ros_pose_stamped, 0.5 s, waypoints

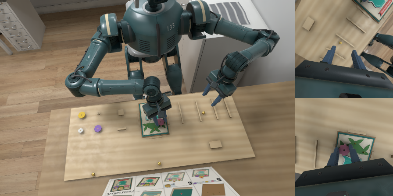R 476 -54 40, 30 11 -95, 33 -94 0, 31. L 437 170 106, 11 -29 -95, -94 -34 0, 51. Base. Camera 821 -126 851, -51 3 -86, 16 99 -5
right_pose: {position: {x: 0.4756, y: -0.0539, z: 0.0404}, orientation: {x: -0.973, y: -0.166, z: -0.157, w: 0.029}}
right_gripper: {position: 0.0312}
left_pose: {position: {x: 0.4373, y: 0.1704, z: 0.1062}, orientation: {x: 0.808, y: -0.569, z: 0.128, w: 0.088}}
left_gripper: {position: 0.0508}
base: {forward: 0.0000, left: 0.0000, turn_left: 0.000}

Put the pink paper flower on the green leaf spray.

right_pose: {position: {x: 0.4786, y: -0.0521, z: 0.0329}, orientation: {x: -0.973, y: -0.166, z: -0.158, w: 0.029}}
right_gripper: {position: 0.0204}
left_pose: {position: {x: 0.4373, y: 0.1703, z: 0.1062}, orientation: {x: 0.808, y: -0.569, z: 0.128, w: 0.088}}
base: {forward: -0.0002, left: 0.0000, turn_left: 0.000}
